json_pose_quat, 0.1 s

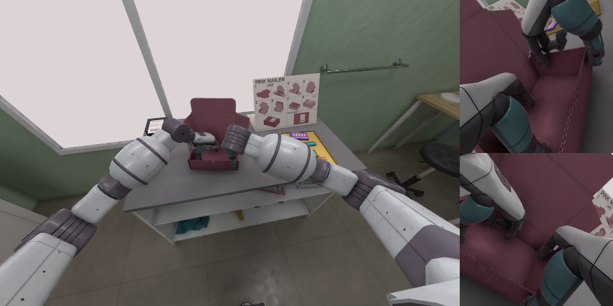R 680 -98 63, 0 -7 -100, 98 -18 2, 59, tips 21 4 153, 23 111 155, 9 54 91. L 742 29 22, 0 0 -100, -60 80 0, 59, tips 22 -4 153, 22 -113 154, 9 -54 93. Base. Head -8 49. Camera 199 -10 636, 66 -9 -75, -14 -99 0
{"right": {"position": [0.680, -0.098, 0.063], "rotation": [0.029, 0.768, 0.639, -0.021], "gripper": 0.059, "thumb": [0.021, 0.004, 0.153], "index": [0.023, 0.111, 0.155], "middle": [0.009, 0.054, 0.091]}, "left": {"position": [0.742, 0.029, 0.022], "rotation": [0.001, 0.316, -0.949, 0.001], "gripper": 0.059, "thumb": [0.022, -0.004, 0.153], "index": [0.022, -0.113, 0.154], "middle": [0.009, -0.054, 0.093]}, "base": [0.000, 0.000, 0.000], "head": [-0.138, 0.851]}

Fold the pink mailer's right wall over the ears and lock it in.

{"right": {"position": [0.681, -0.101, 0.061], "rotation": [0.034, 0.772, 0.633, -0.043], "gripper": 0.060, "thumb": [0.021, 0.003, 0.153], "index": [0.021, 0.113, 0.155], "middle": [0.009, 0.054, 0.093]}, "left": {"position": [0.741, 0.031, -0.004], "rotation": [0.002, 0.318, -0.948, 0.001], "gripper": 0.065, "thumb": [0.023, -0.001, 0.153], "index": [0.022, -0.118, 0.154], "middle": [0.008, -0.053, 0.094]}}
